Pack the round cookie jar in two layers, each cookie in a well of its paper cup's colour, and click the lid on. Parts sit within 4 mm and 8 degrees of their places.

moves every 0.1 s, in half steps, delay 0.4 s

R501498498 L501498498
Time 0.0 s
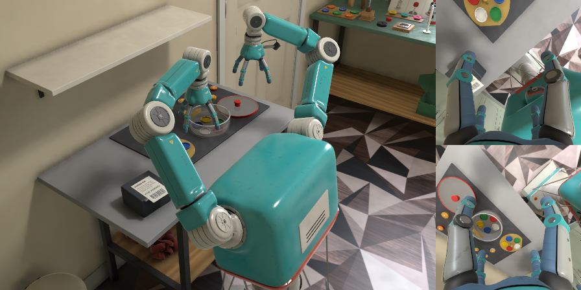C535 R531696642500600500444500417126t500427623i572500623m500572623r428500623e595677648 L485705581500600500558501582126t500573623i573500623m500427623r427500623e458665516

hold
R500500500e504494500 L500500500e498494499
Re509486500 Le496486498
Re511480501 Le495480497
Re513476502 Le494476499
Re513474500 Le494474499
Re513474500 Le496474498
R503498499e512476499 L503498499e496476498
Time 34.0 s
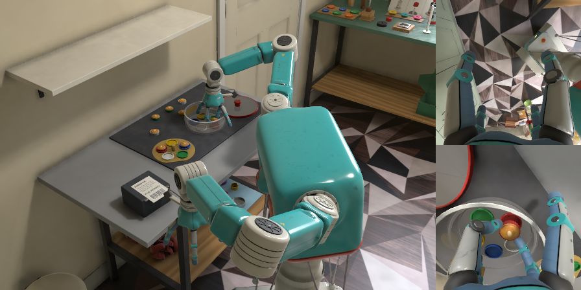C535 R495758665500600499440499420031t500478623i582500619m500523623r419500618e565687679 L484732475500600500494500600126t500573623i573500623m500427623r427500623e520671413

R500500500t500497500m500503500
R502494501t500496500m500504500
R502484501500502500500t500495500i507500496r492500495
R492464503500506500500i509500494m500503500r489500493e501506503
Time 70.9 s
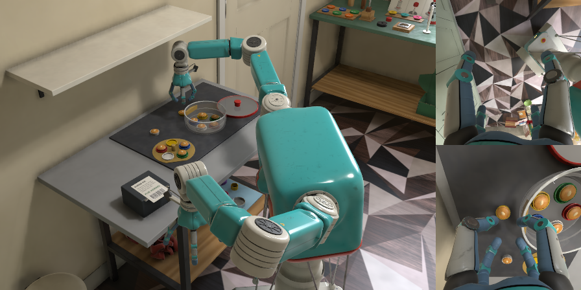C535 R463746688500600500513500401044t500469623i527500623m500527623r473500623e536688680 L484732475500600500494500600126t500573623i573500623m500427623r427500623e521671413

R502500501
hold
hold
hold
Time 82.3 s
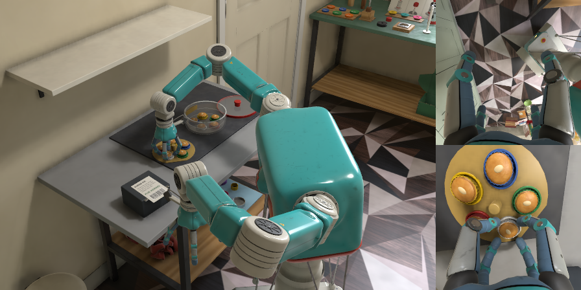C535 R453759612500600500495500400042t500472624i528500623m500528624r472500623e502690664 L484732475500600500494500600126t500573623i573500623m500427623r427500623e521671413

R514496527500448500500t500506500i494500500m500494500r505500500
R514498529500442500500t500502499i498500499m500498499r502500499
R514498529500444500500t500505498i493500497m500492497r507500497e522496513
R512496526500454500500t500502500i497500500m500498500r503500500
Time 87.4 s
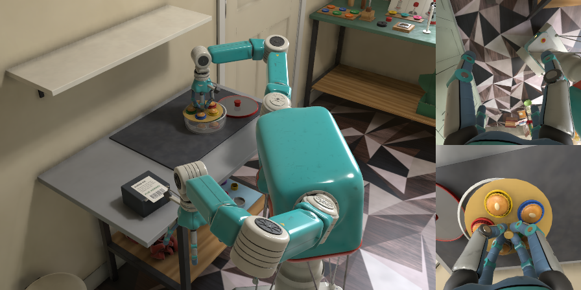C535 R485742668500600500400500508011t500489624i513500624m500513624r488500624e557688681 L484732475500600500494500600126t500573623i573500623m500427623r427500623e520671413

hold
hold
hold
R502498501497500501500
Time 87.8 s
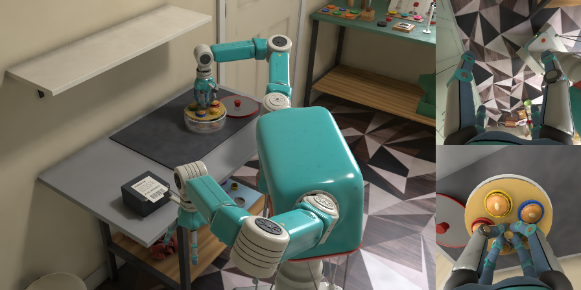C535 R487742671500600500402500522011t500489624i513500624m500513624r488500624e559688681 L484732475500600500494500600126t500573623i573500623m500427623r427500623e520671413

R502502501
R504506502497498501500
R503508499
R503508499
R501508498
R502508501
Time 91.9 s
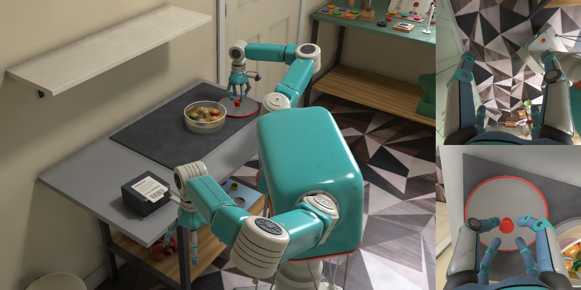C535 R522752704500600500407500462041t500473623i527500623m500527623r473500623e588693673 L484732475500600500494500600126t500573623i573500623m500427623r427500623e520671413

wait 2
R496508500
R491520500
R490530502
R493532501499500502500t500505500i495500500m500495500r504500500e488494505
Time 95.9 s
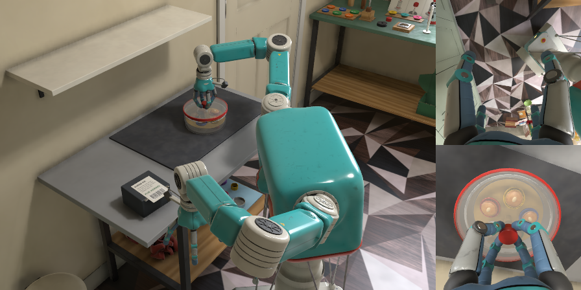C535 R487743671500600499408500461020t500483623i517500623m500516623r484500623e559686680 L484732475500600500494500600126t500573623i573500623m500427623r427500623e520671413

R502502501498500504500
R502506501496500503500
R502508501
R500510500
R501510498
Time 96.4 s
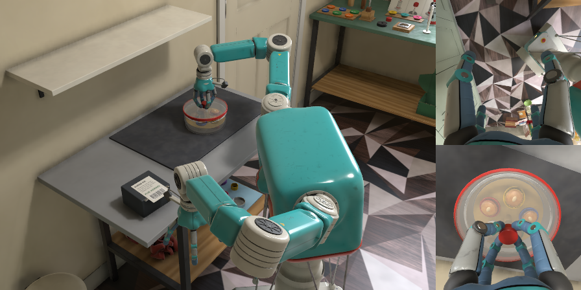C535 R487743671499600499408498461020t500483623i517500623m500516623r484500623e560686680 L484732475500600500494500600126t500573623i573500623m500427623r427500623e520671413

R503508499
R502504501
R502502501
hold
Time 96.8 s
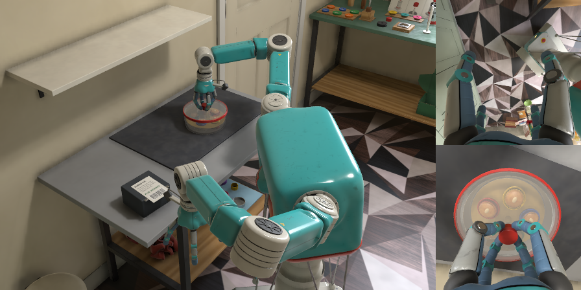C535 R487746671499600498408498461020t500483623i517500623m500516623r484500623e560686680 L484732475500600500494500600126t500573623i573500623m500427623r427500623e520671413

hold
R500504500t500506497i490500495m501490495r509500496
R500508500t500508496i486500493m501486493r512500494
R502512501t500509496m501486493
R502518501m501486493
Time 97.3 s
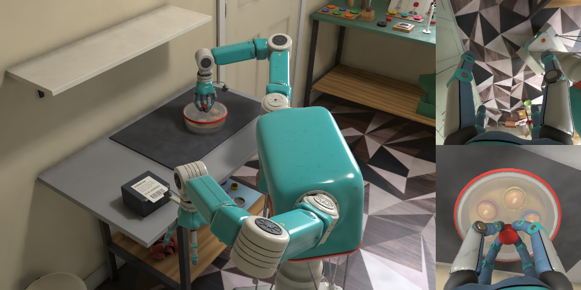C535 R487747671498600498408498461020t500483623i517500623m500516623r484500623e560686680 L484732475500600500494500600126t500573623i573500623m500427623r427500623e520671413

R502522501500500500500m501486494
R502524501r513500494
R502526501
hold
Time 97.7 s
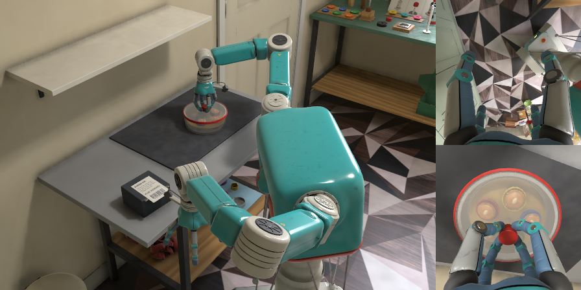C535 R487747671498600498408497461019t500483622i516500623m500515623r484500622e560686680 L484732475499600500494500600126t500573623i573500623m500427623r427500623e520671413

R502528501
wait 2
R502522501
R502514501
R502508501
R502500501
R502496501
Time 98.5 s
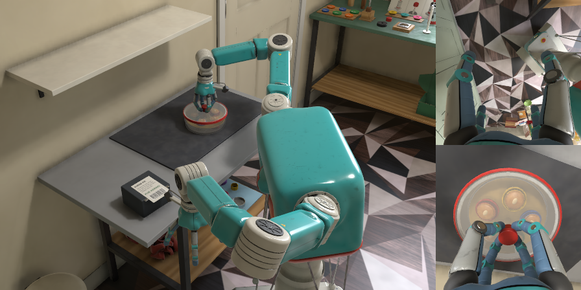C535 R487748671497600498408497461019t500483622i516500622m500515623r484500622e560686680 L484732475499600500494500600126t500573623i573500623m500427623r427500623e520671413

R502494501m500486493
R502492501
hold
hold
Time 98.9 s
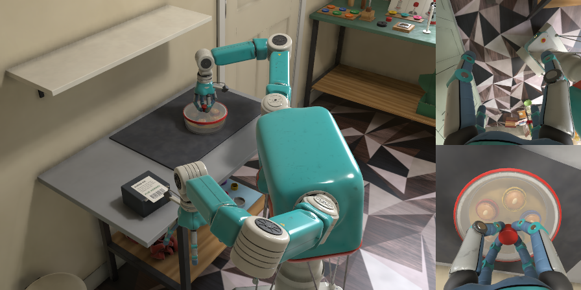C535 R487747671498600498408498461019t500483623i516500623m500516623r484500623e560686680 L484732475500600500494500600126t500573623i573500623m500427623r427500623e520671413

R502496501t500504498i492500497m500493497r506500497
Rt500500499i499500500m500499500r501500500
Rt500498500i501500500m500501500r498500500
Rt500497500i503500500m500502500r497500500
R502488501t500497500i503500499m500503499r496500499
R501476498t500493500i508500499m500510499r492500500e501508503
R501464498t500493500i508500499m500511499r492500500
R502458501
R502474501i503500500m500503500
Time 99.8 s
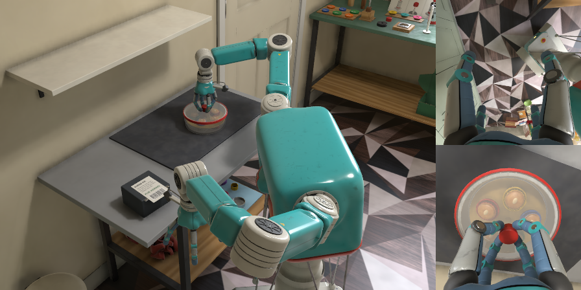C535 R487747671498600498408497461024t500480623i519500623m500518624r482500623e560686680 L484732475500600500494500600126t500573623i573500623m500427623r427500623e521671413

hold
Rm500499500
R501498498
R505498494
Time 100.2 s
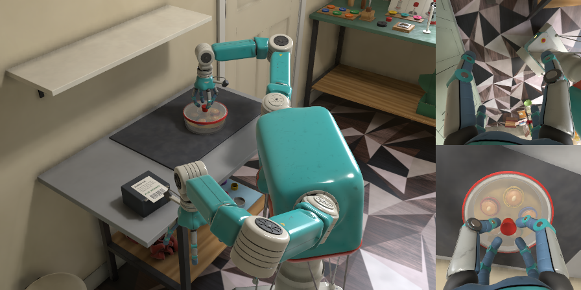C535 R487741671498600498408497461041t500474623i526500623m500528623r474500623e561687680 L484732475500600500494500600126t500573623i573500623m500427623r427500623e520671413

R512494488
R529472472
R545450455503500499500t500495500i505500500m500505500r495500500
R552442450504500497500t500486500i513500500m500513500r486500500
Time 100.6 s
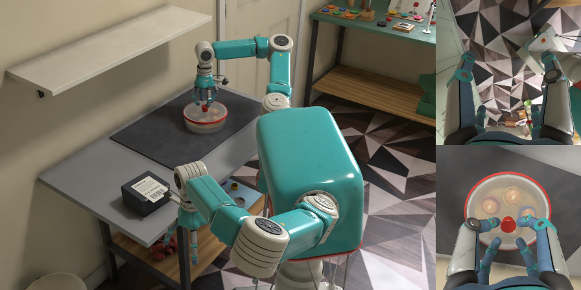C535 R487740671498600498408498461042t500473623i527500623m500528623r473500623e561687680 L484732475500600500494500600126t500573623i573500623m500427623r427500623e520671413

R547444454t500479500i521500500m500521500r479500500
R531458469501500498500t500481500i520500500m500520500r480500500
R518476482m500513500
R508490493i507500500
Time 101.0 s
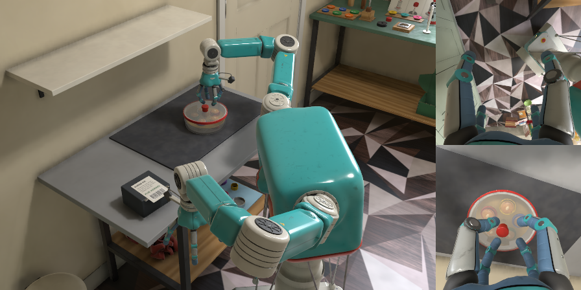C535 R494733664499600499408498461046t500470623i530500623m500530623r471500623e565687679 L484732475500600500494500600126t500573623i573500623m500427623r427500623e520671413

hold
hold
hold
hold
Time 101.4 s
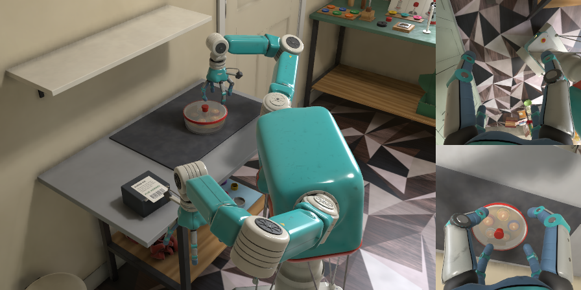C535 R500726658500600500408500461087t500449623i550500623m500550623r450500623e568687679 L484732475500600500494500600126t500573623i573500623m500427623r427500623e520671413

hold
hold
R500496500
hold
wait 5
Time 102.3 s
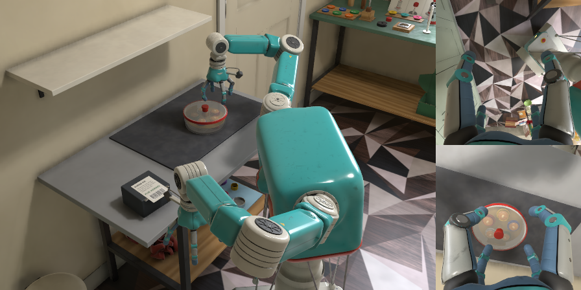C535 R500725658500600500408500461089t500448623i552500623m500551623r449500623e568687679 L484732475500600500494500600126t500573623i573500623m500427623r427500623e520671413

hold
hold
hold
hold
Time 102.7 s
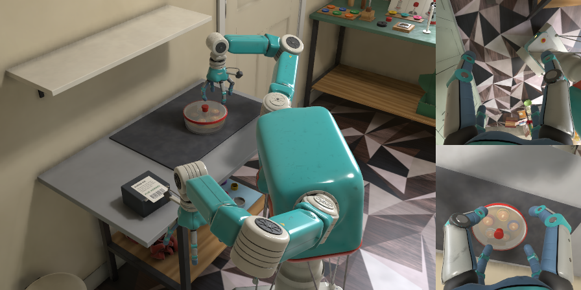C535 R500725658500600500408500461089t500448623i552500623m500551623r449500623e568687679 L484732475500600500494500600126t500573623i573500623m500427623r427500623e520671413

hold
hold
hold
hold
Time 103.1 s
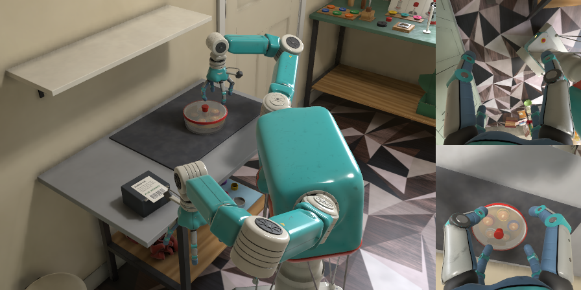C535 R500725658500600500408500461089t500448623i552500623m500551623r449500623e568687679 L484732475500600500494500600126t500573623i573500623m500427623r427500623e520671413

done
